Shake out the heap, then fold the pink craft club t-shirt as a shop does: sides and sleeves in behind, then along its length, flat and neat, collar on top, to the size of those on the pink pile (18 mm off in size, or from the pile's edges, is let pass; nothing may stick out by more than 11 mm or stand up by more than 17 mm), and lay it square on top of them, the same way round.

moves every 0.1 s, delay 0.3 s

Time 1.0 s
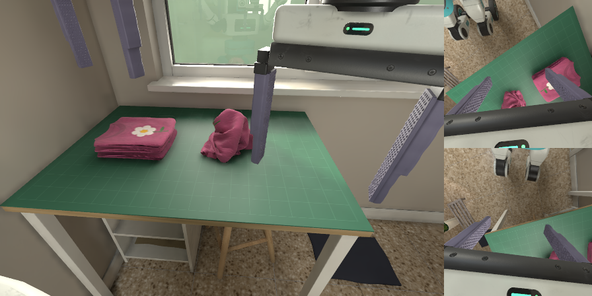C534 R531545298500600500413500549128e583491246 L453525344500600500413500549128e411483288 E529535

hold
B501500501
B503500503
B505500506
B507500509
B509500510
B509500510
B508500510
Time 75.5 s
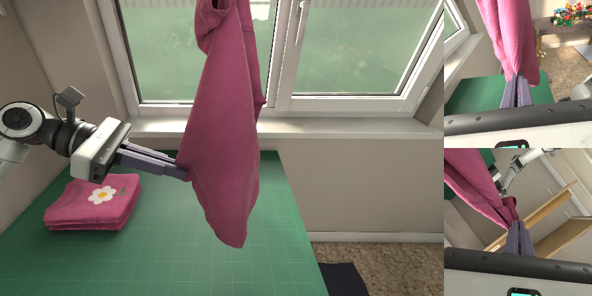C535 R507485324404527488489429430003e594527293 L486569326591541503503500400004e390576267 E500535

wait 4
R503501500500501500500 L500498500501500499500
R506503501 L499496500502501499500
R510505502500503500500 L497493501503501500500
R514508502500504500500 L496489502503500500500
R519510502500505500500 L495486502505500499500
R522512502500506500500 L494484502506501499500
R524513503500507500500 L493484502506501499500
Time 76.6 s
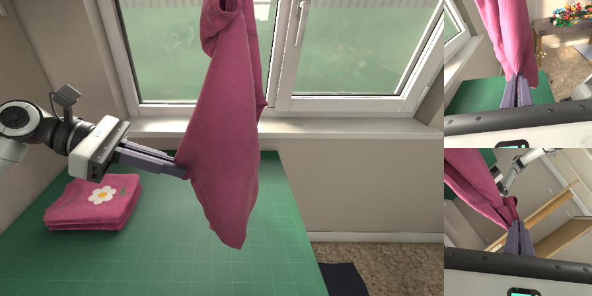C535 R510487325404527492486429431003e599530291 L485567327591541503502503400004e390575267 E500535

R524513503500507500500 L493483502506501499500
R524513503500507500500 L493482502507501498500
R525513503500507500500 L493482502507501498500
R525513503500507500500e523510481 L493482502507501499500
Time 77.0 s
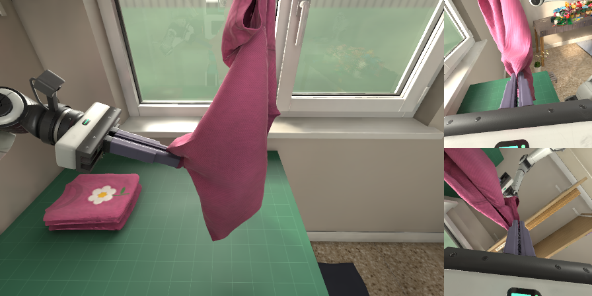C535 R520493326404527501479429433003e608536286 L482560328592539506502511401004e389573268 E500535

R525513503500507499500 L493483503507501499500
R525513503500507499500 L493483502507502499500
R524514503500508500500 L493482502506502499500
R524514503500508500500 L494482502506501498500
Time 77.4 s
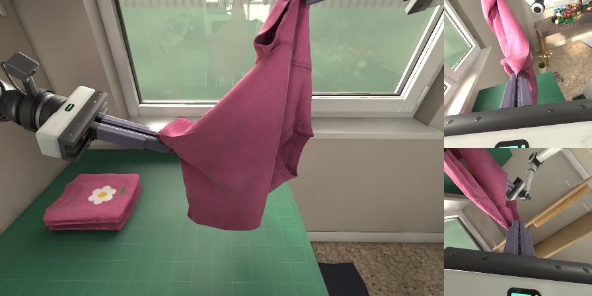C535 R531498328404527512472429435003e618541279 L479552328593536508500522402004e388571269 E500535

R525513503500507500500 L494482502507501498500
R525512503500507500500 L493483502507501499500
R524512503500507499500 L494484502506501499500
R520511502500506499500 L495486502505500499500
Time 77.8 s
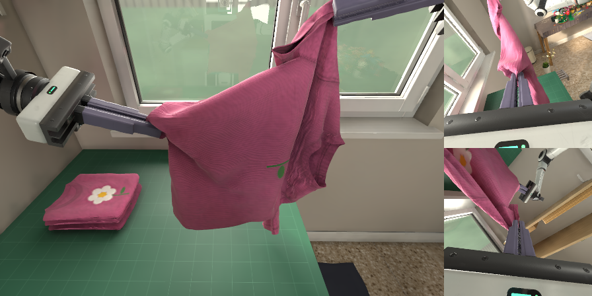C535 R542504329406527523465429439003e625545270 L476544329594533510499531405004e388569270 E500535

R516509502500505500500 L495488502504500499500
R512506501500503500500 L496491501503501499500
R508504501500502500500 L498494500502501499500
R504502501 L499498501501500500500
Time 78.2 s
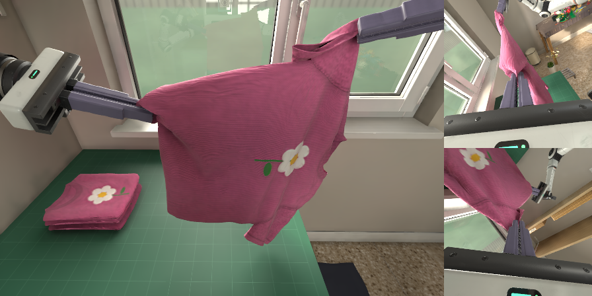C535 R551509330409527532459429442003e631548262 L474538330594531512499539408004e388567271 E500535

hold
hold
hold
hold
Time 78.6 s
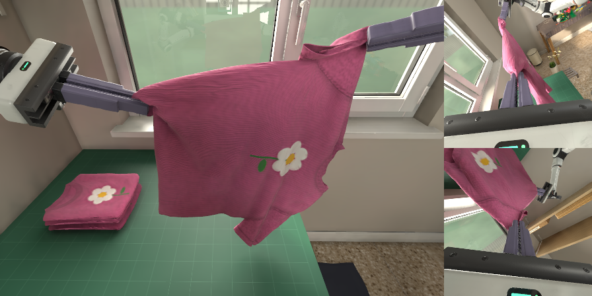C535 R554510330410527534457429444003e632548260 L473535331595530512498541409004e389566272 E500535

hold
hold
hold
R500500499500501500500
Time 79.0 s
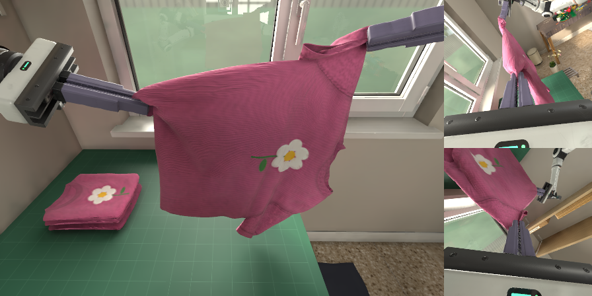C535 R554510330410527534457429444003e632548260 L473535331594531512498541409004e389566272 E500535

hold
R501500500
hold
hold
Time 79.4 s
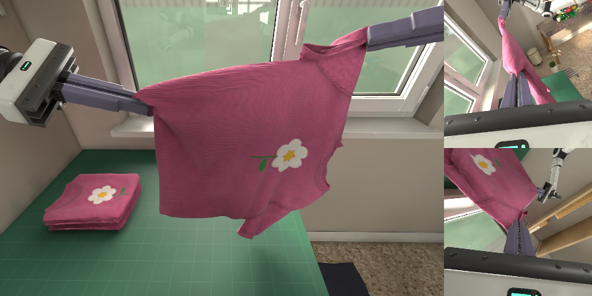C535 R554510330410527534457429444003e632548260 L473536331594531512498541409004e389566272 E500535

hold
hold
hold
hold
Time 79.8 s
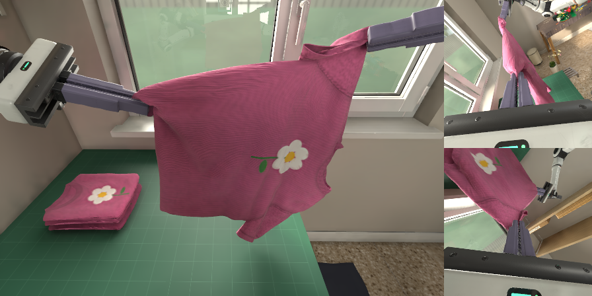C535 R554511330410527535457429444003e632548259 L473536331594531512498541409004e389566272 E500535

hold
hold
hold
hold
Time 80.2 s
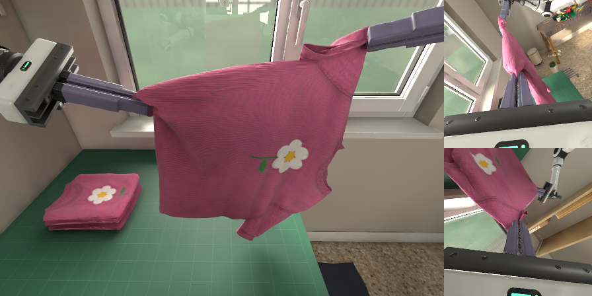C535 R554511330410527535457429444003e632548259 L473536331594531512498541409004e389566272 E500535

hold
hold
hold
hold
hold
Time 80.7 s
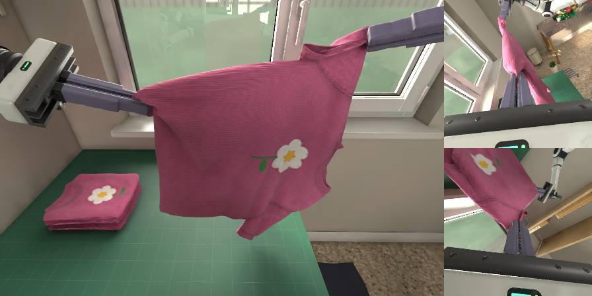C535 R554511330410527535457429444003e632548259 L473536331594531512498541409004e389566272 E500535

R500500519 L500499519
R501498540 L500498540
R501494556 L500494555
R501489559 L500489559
R500490540 L500489540
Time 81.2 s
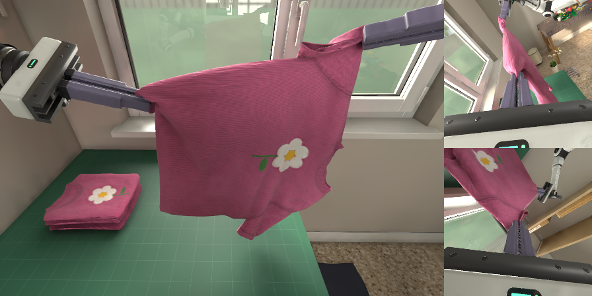C534 R554510339410527534457429444003e628547267 L473535339595530511498541409004e393564277 E500535

hold
R501502481e515507483 L499502481
R501507452 L499508452
R500510439 L499511440
